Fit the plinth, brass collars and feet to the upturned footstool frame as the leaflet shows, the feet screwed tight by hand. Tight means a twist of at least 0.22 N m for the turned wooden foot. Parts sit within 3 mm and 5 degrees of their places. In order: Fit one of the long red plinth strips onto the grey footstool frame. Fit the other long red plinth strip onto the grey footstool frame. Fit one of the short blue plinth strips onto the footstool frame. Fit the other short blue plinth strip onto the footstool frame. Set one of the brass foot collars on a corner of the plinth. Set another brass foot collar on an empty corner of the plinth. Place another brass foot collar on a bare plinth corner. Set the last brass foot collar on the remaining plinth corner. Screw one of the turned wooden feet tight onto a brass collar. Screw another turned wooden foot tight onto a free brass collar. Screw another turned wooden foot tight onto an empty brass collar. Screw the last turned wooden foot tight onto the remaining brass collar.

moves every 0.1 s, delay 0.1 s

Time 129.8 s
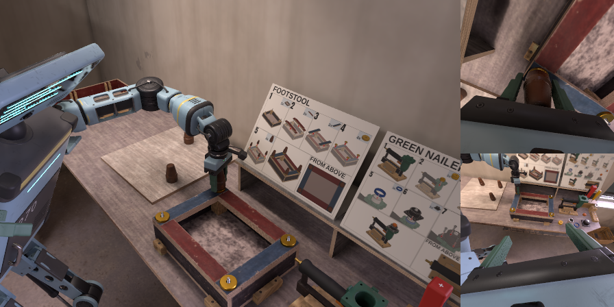C533 R404616375564556553575472440110e350650308 L488702511498600499470499404056e429635558

L500500500500444500500
L500500500500444500500
L500499501501444500500
L500500500501444500500e500494498
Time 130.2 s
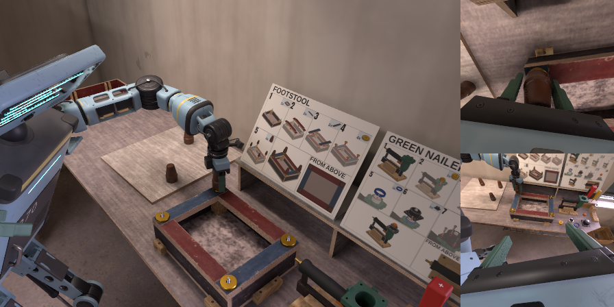C533 R404616375564556553575472440110e350650308 L488702511498600500551500414056e429634557

L500500500500444500500
L500500500500444500500
L500501500500444500500
L501499500500448499500e501495498
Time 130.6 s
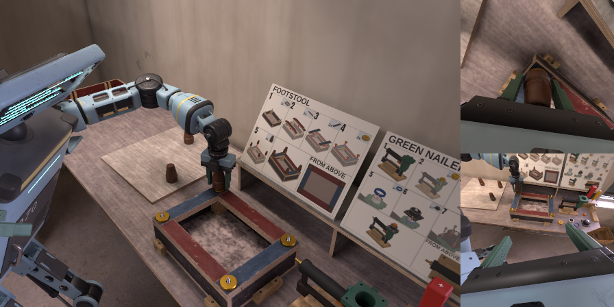C533 R404616375564556553575472440110e350650308 L488702511498600500598502480056e429632557

L500500500500467500500
L499500500500488500500
L500500500500498500500
hold
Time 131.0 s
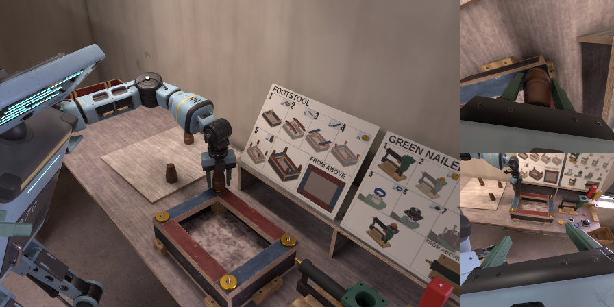C533 R404616375564556553575472440110e350650308 L487702511499600500598501520056e429631557

L500500500500500500481
L500500500500502500500
L500500500500507500500
L500500500500525500500
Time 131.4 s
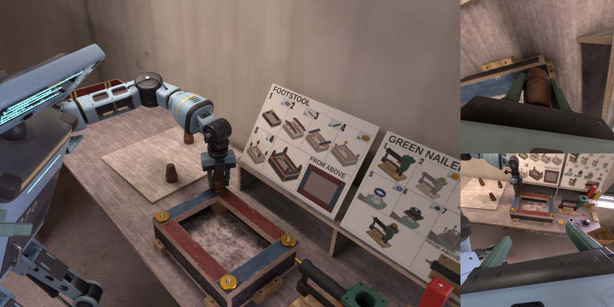C533 R404616375564556553575472440110e350650308 L488702511499600500598501518047e429631557

L500500500500545500500
L500500500500554500500
L500500500500556500500e500500500
L500500500500556500500
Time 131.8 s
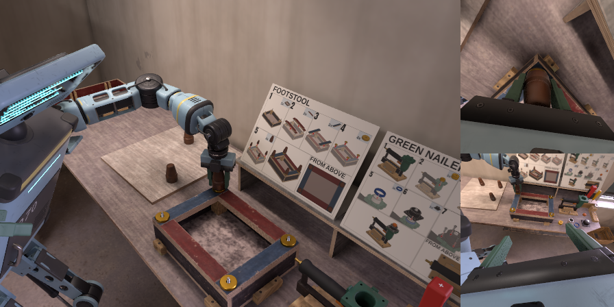C533 R404616375564556553575472440110e350650308 L488702511499600500589501455047e429632557

L500500500500556500500
L499500500500556500500
L499500500500556500500
L499500500500556500500
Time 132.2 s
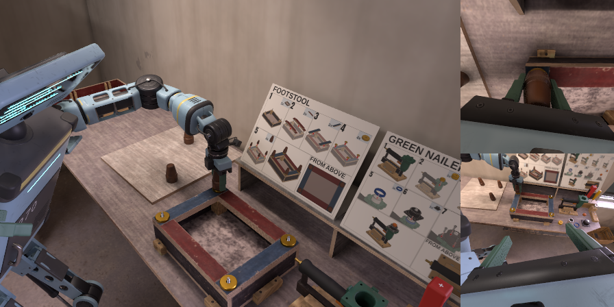C533 R404616375564556553575472440110e350650308 L488702511499600500526500403047e429634558

L499500500500556500500
L499500501500556501500
L499500501500556501500e500500500
L499500501500556500500
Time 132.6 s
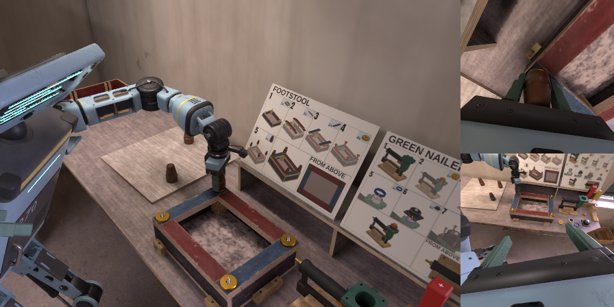C533 R404616375564556553575472440110e350650308 L488702510499600500446499416047e429635558

L499501501500556500500
L499501501500556500500
L499501501500556500500
L499501501500556500500e500499500
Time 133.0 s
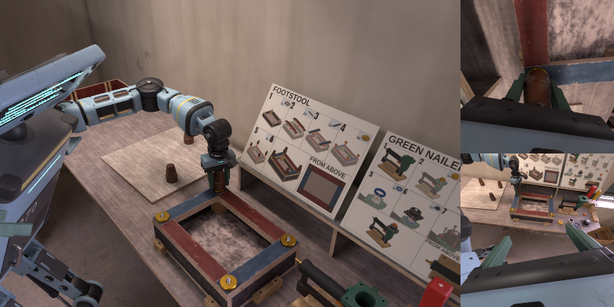C533 R404616375564556553575472440110e350650308 L488702510499600500401499483047e429637558

L500501501500556501500
L500501501500557501500
L500501501500556500500
L500501501500556500500
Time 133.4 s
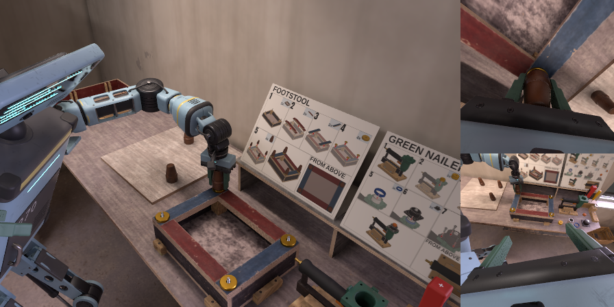C533 R404616375564556553575472440110e350650308 L488702510499600500422499562047e429637558

L500501501500556501500
L500501501500556501500
L500501501500556500500e500498500
L500501501500556500500
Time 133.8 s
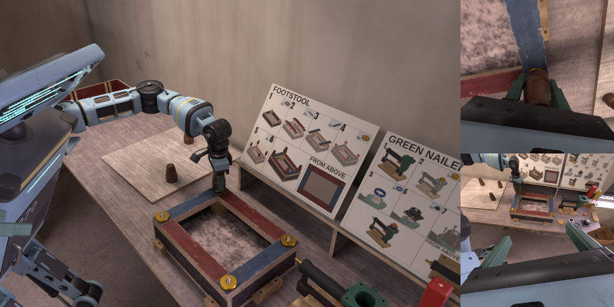C533 R404616375564556553575472440110e350650308 L488702511499600500493500600047e429638558

L500501501500553500500
L500501500500533500500
L500501500500512500500
hold
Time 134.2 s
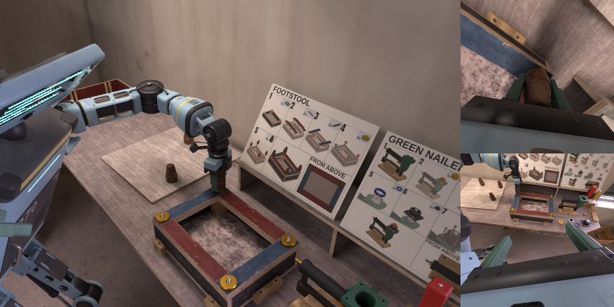C533 R404616375564556553575472440110e350650308 L488702511499600500551501586047e429638558

hold
L500501500500498500510
L500501500500493500500
L500500500500475500500
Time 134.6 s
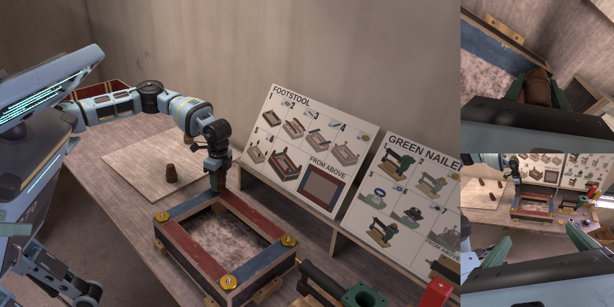C533 R404616375564556553575472440110e350650308 L488702511499600500549501587057e429638558

L500499500500456500500
L500499500500446500500
L500500500500444500500e501497499
L500500500500444500500
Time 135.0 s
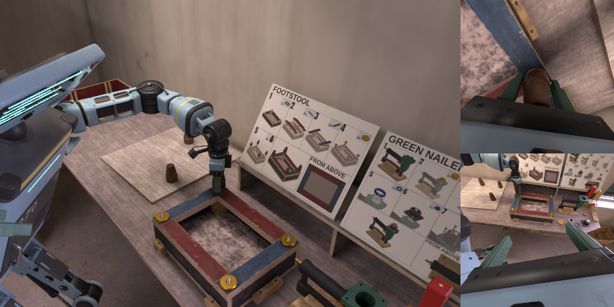C533 R404616375564556553575472440110e350650308 L488702511498600500487500599057e429638558

L500500500500444500500
L500499500500444500500
L500500500501444500500e500496499
L500500500500444500500
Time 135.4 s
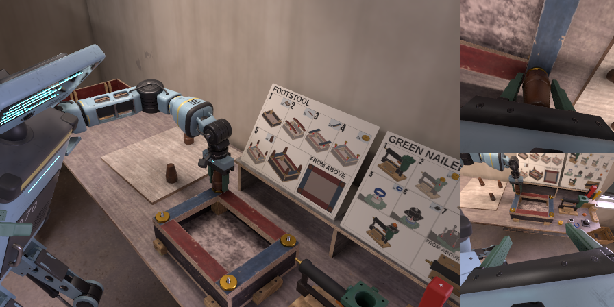C533 R404616375564556553575472440110e350650308 L488702511498600500418499557057e429637558

L500500499500444500500
L500500500500444500500
L501500500500444499500e500494499
L501500500501444499500
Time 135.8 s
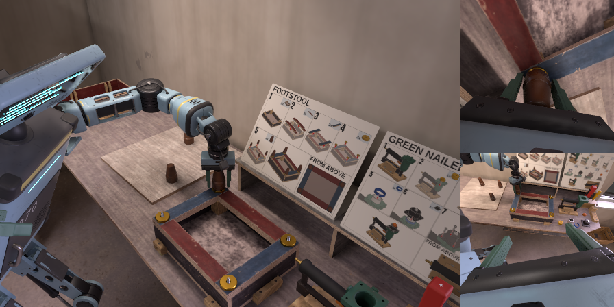C533 R404616375564556553575472440110e350650308 L488702511498600500403498477057e429636558

L500499499500444500500
L499501500500444500500
L500500501500444500500
L500500500500444500500e500495499
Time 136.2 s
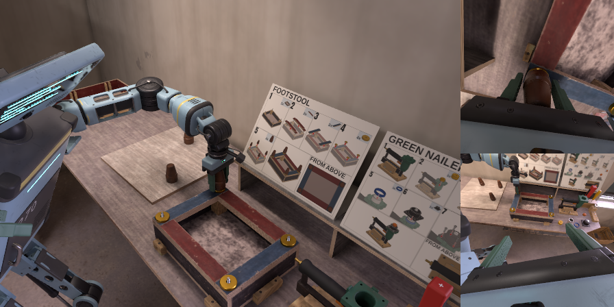C533 R404616375564556553575472440110e350650308 L488702511499600500451499413057e429635558

L500500500500444500500
L500499500501444500500
L500500500500444500500
L500500500500444500500
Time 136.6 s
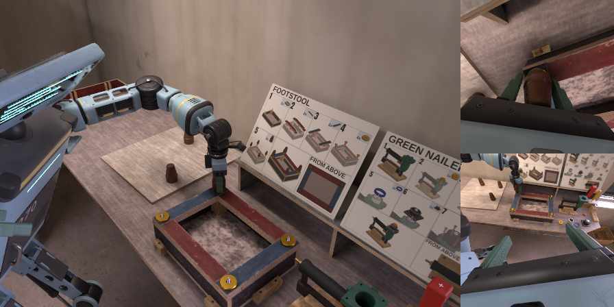C533 R404616375564556553575472440110e350650308 L488702511498600500532501405057e429634558

L500500500500444500500e500495499
L500500500501444500500
L500500500501448500500
L500500500500467500500
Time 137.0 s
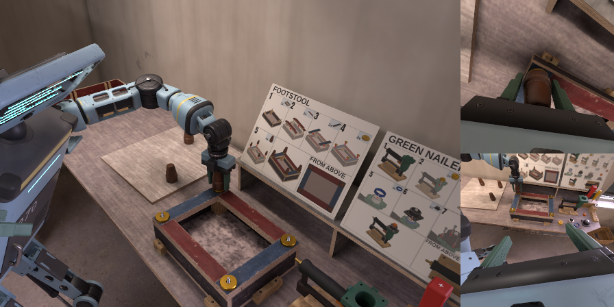C533 R404616375564556553575472440110e350650308 L488702511498600500591502460057e429632557

hold
L500500500500498500500
hold
hold
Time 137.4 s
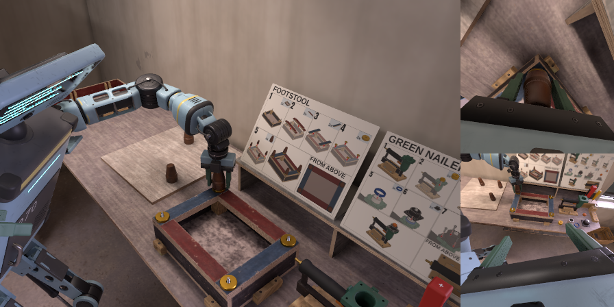C533 R404616375564556553575472440110e350650308 L488702511498600500598502479057e429632557

L500500500500502500481
L500500500500507500500
L500500500500525500500
L500500500500545500500
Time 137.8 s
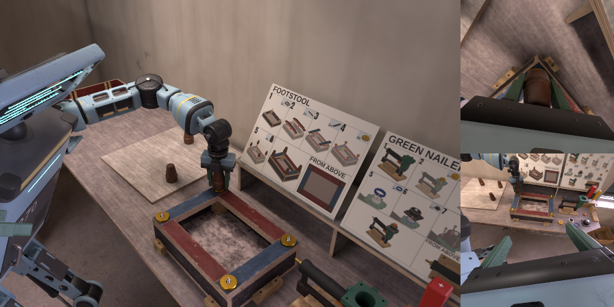C533 R404616375564556553575472440110e350650308 L488702511499600500595501470047e429633557

L500500500500554500500e499500501
L500500500500556500500
L500500500500556501500
L499500500500556501500
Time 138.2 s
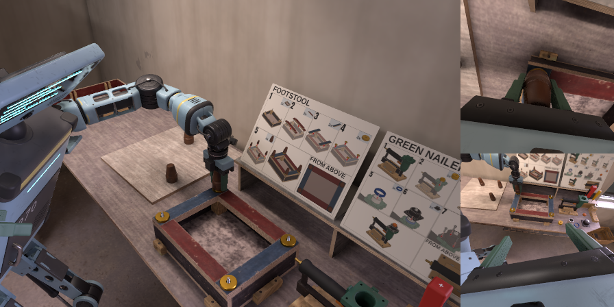C533 R404616375564556553575472440110e350650308 L488702511499600500546501411047e429634557

L499500500500556501500
L499500501500556501500
L499500501500556501500e500500500
L499500501500556501500
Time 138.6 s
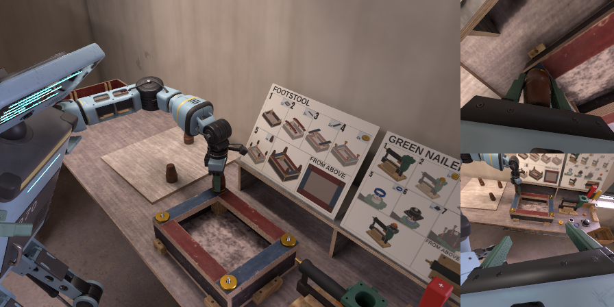C533 R404616375564556553575472440110e350650308 L488702510499600500465500406047e429635558

L499500501500556501500
L499500501500556501500
L499500501500556501500
L499500501500556501500
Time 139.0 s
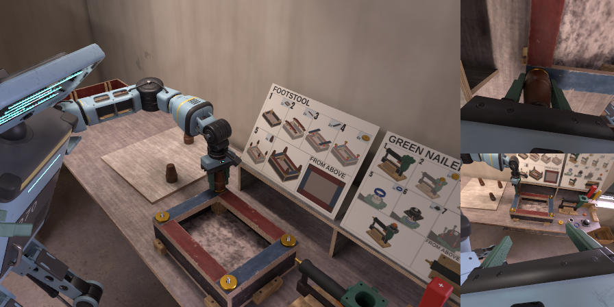C533 R404616375564556553575472440110e350650308 L488702510499600500407499463047e429636558

L500500501500556501500e501501499
L500500501500556501500
L500500501500556501500
L500500501500556501500
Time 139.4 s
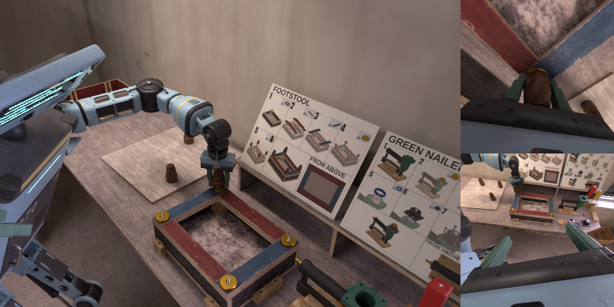C533 R404616375564556553575472440110e350650308 L488702510499600500410499544047e429637559

L500500501500556501500e500499499
L500500501501556501500
L500500501501556501500
L500500501501556500500
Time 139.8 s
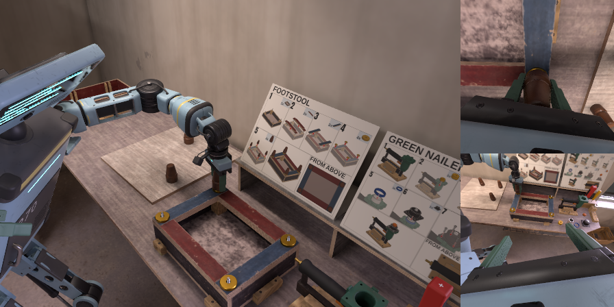C533 R404616375564556553575472440110e350650308 L488702510499600499472500596047e429638558

L500500501501556500500
L500500501501553500500
L500500501501534500500
hold
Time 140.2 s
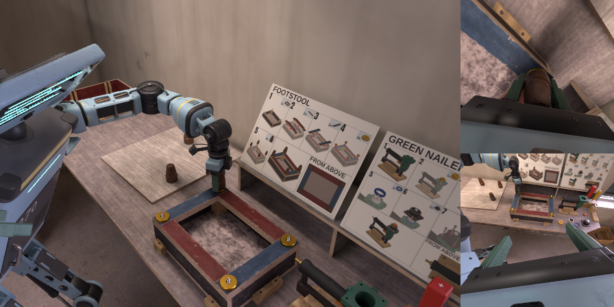C533 R404616375564556553575472440110e350650308 L488702511499600500548501588047e429639559

hold
hold
L500500500501499500510
L500500500500494500509
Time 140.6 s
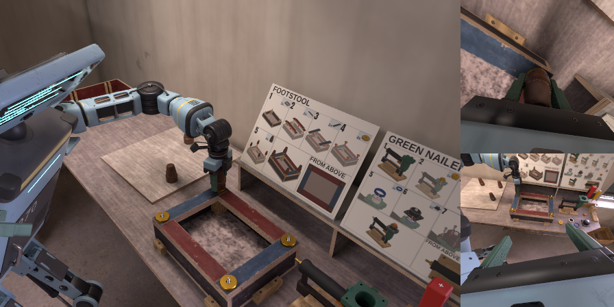C533 R404616375564556553575472440110e350650308 L488702511499600500551501586048e429639559

L500500500500475500500e501497499
L500500500501455500500
L500500499501445500500
L500500500500444500500e500497500
